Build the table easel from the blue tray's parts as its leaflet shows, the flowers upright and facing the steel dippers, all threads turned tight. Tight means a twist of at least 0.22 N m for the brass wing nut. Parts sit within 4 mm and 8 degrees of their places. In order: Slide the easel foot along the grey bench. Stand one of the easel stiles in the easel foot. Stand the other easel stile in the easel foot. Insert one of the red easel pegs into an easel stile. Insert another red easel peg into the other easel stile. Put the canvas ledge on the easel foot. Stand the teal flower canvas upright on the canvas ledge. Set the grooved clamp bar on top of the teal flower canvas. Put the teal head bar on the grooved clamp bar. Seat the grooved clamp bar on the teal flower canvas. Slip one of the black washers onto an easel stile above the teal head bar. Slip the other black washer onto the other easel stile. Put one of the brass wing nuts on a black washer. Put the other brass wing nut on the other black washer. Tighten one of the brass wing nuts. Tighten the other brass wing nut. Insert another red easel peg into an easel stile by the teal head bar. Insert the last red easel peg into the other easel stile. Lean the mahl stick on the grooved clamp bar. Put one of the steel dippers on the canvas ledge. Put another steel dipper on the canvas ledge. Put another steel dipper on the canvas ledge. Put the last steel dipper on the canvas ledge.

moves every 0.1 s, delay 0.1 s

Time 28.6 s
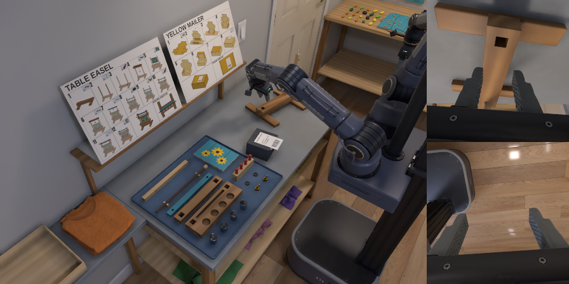C543 R726722613499600500563500578076e713626546 L562761604527593526431500573036e574676522

L474506477493498508500
L471506474492498509500
L467506470491498510500
L464507468491498511500e498498496
L469506472492498510500
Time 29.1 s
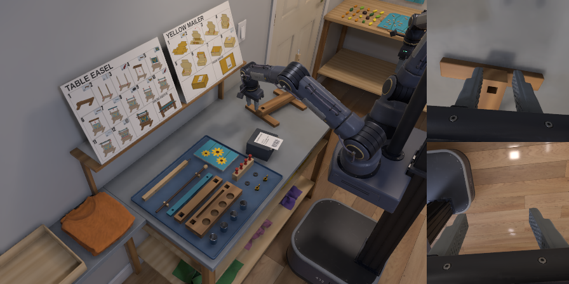C543 R726722613499600500563500578076e713626546 L546765591511599513429499570036e574674520

L478504480494499507500
L488502488
hold
hold
L500499499
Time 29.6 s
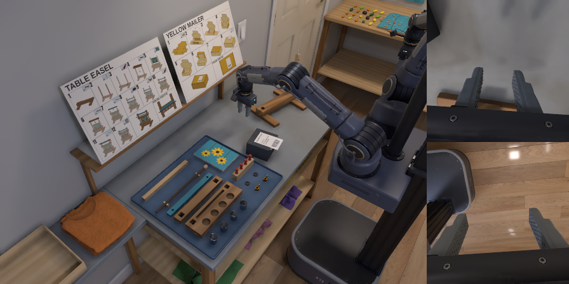C543 R726722613499600500563500578076e713626546 L538766584502600506428498569036e573674520

hold
B500507500
B500519500
B500533501
B500544501
B500554501
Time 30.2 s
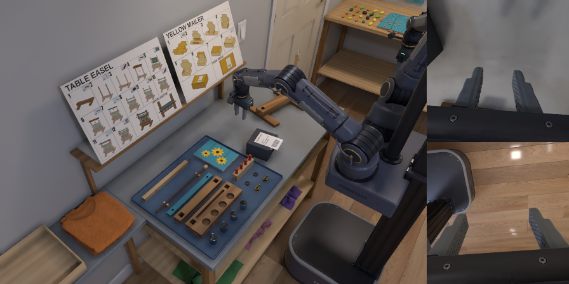C543 R718722604499600500563501578076e705626536 L530766574502600506428498569036e565674510

B500561502
B500565502
B500564502
B500561501
B500556501
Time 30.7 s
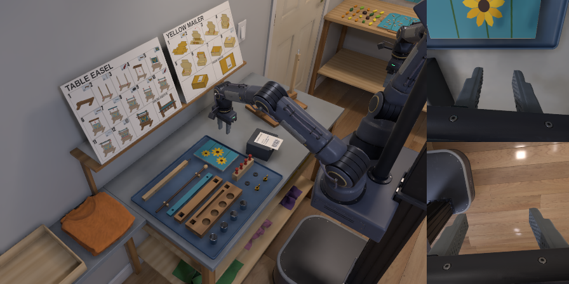C543 R697722579500600500562500578076e685626511 L509766548503600506427498569036e545674484

B500548501
B500537501
B500524501
B500511501
hold
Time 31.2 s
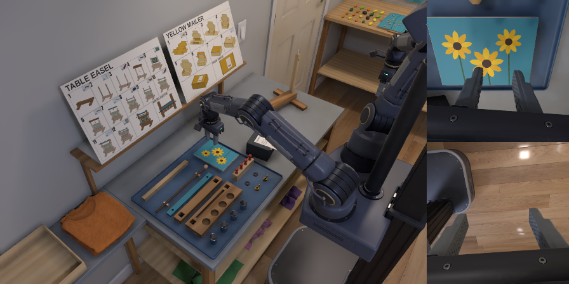C543 R686722565500600500562500578076e674626498 L498766534503600506427498569036e534674471

hold
hold
hold
L485500486496499504500
L470500473492499508500
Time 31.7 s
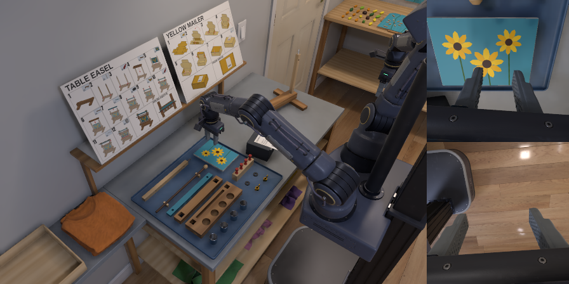C543 R686722566499600500562500578076e674626498 L496767532500600504427498568036e535674471

L462500466490498509500
L460501465489498509500
L467501471491498508500
L472501475492499508500
L468502473492498510500
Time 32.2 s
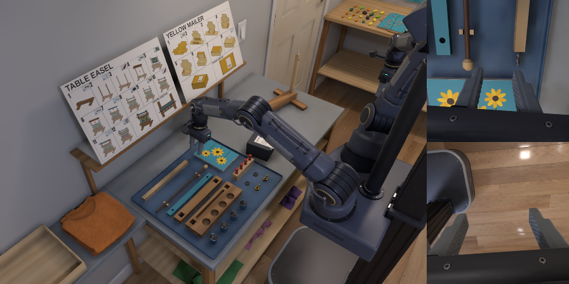C543 R686722566499600500562500578076e674626498 L478767517485598487425498567036e533677471

L460504466490498512500
L454505461489497514500
L455506460490497514500
L454507458490497515500
L456508458490497514500
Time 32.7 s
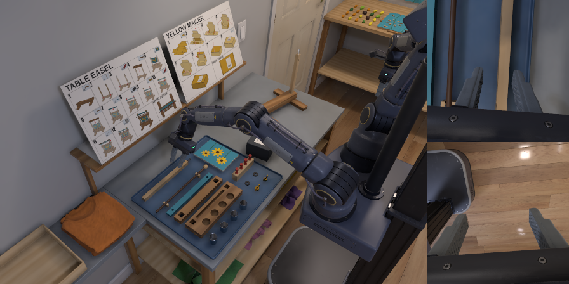C543 R686722566499600500562500578076e674626498 L455770498464588469423491564036e531684472

L461508462490497513500
L469507469491497511500
L480506480493498509500
L489505488494499507500
L496502495
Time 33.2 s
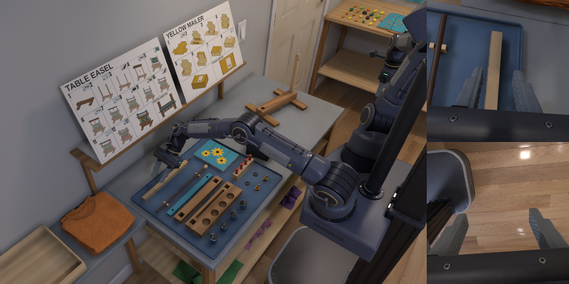C543 R686722566499600500562500578076e674626498 L440774485451575455423486562036e528695474

hold
hold
hold
L501511499
L501522500
L501528499
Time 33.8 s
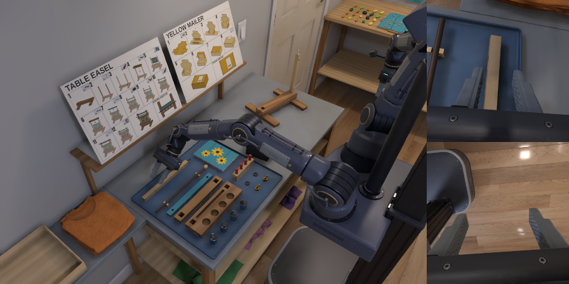C543 R686722566499600500562500578076e674626498 L440777484450574455423486562036e528700474

L501522499
L501513499
hold
hold
L501499499500500500464
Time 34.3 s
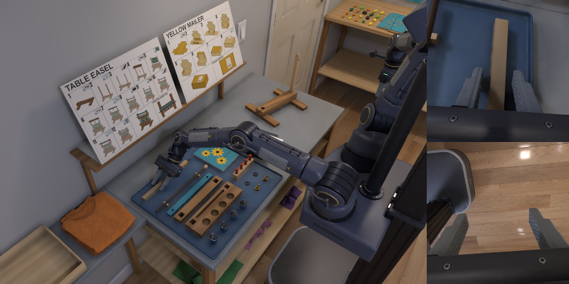C543 R686722566499600500562500578076e674626498 L440785485450574455423486562036e528705474

hold
hold
hold
hold
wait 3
L501483499e499486497
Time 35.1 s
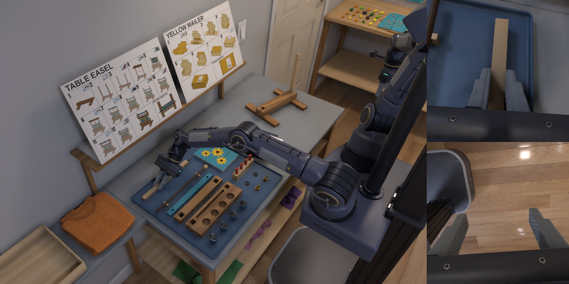C543 R686722566499600500562500578076e674626498 L440785485450574454423486562017e528705474

L501468499e500474497
L501464500501500500500e501471496
L503473501502500498500
L508481505506501494500
L515485510509502489500
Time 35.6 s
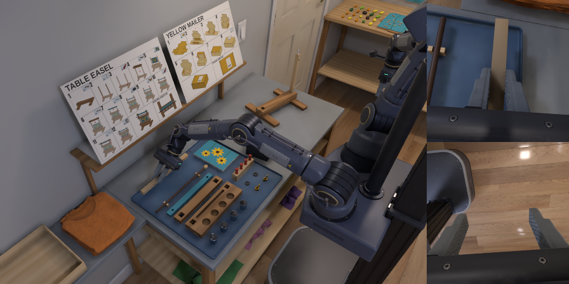C543 R686722566499600500562500578076e674626498 L441772485451576456423486562017e528692472

L522485515511503487500
L528484520512503486500
L533485524513503485500
L534487526513503485500
L532489526513503486500
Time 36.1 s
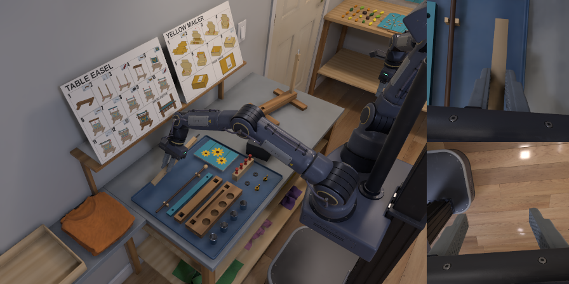C543 R686722566499600500562500578076e674626498 L454765495470592476424492564017e528678465

L530490523512503487500
L523492518509502489500
L519494515507502491500
L520493517508502491500
L524491519510502490500
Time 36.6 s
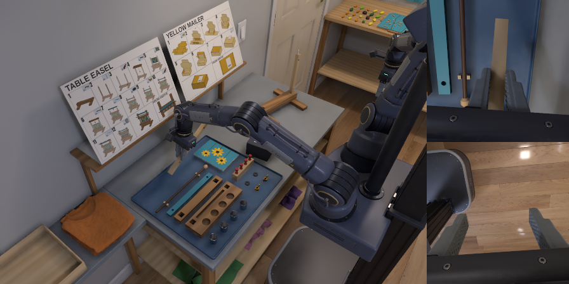C543 R686722566499600500562500578076e674626498 L467761506489599493426496567017e528674461

L523490517509502490500
L517492513507502492500
L509495507
hold
L501499499501500500500
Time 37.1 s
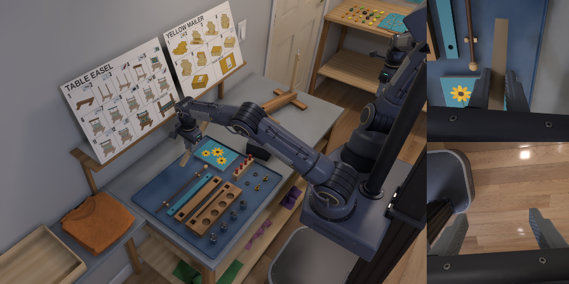C543 R686722566499600500562500578076e674626498 L475758513502600505427498569017e528673459

hold
L500499499
hold
hold
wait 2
B500498500
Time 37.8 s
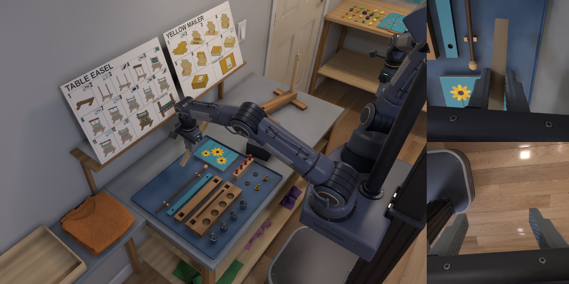C543 R686722566499600500562500578076e674626498 L475758513502600505427497569017e527672458

B500490500
B500479500
B500467499
B500458499
B499448499
